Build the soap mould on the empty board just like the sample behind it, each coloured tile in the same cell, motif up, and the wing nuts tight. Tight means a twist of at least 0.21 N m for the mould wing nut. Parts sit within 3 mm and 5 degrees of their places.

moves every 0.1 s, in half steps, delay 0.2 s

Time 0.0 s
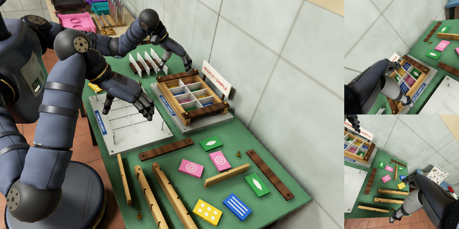C543 R476616372500600500600500508096t515488623i521606624m504606625r487607622l472604602e438619309 L511637459500600500400500492096t515512623i521394624m504394625r487393622l472396602e448642504

hold
B500500504
B500500515
B500500529
R500500506 L500500506 B499500543
B499500554
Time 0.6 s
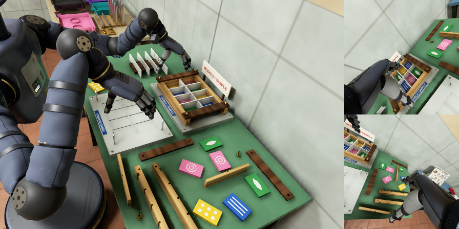C543 R477616375500600500599500510096t515488623i521606624m504606625r487607622l472604602e440619311 L510637463500600500401500489096t515512623i521394624m504394625r487393622l472396602e447642506

B499500563
L497500503 B500500568
B500500571
R501500501 B499500572
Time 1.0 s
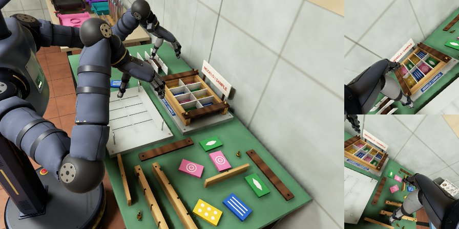C543 R483616397500600500596500528096t515488623i521606624m504606625r487607622l472604602e457619325 L500637490500600500404500472096t515512623i521394624m504394625r487393622l472396602e432642519

B499500569
R497498500 B499500563
B499500555
B499500544
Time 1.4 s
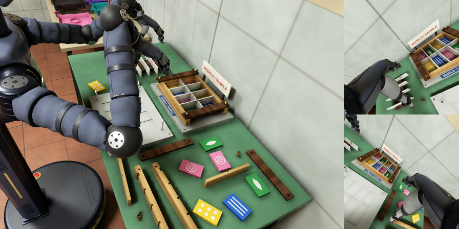C543 R486616424500600500588500548096t515488623i521606624m504606625r487607622l472604602e476619349 L482637519500600500412500452096t515512623i521394624m504394625r487393622l472396602e409642533

R500500497 L501498496 B500500531
B500500517
R501500496 L503500497
L503500497
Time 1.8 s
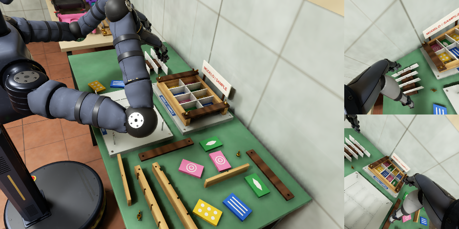C543 R485616440500600500581500558096t515488623i521606624m504606625r487607622l472604602e485619366 L469637533500600500419500442096t515512623i521394624m504394625r487393622l472396602e393642538

hold
hold
hold
hold
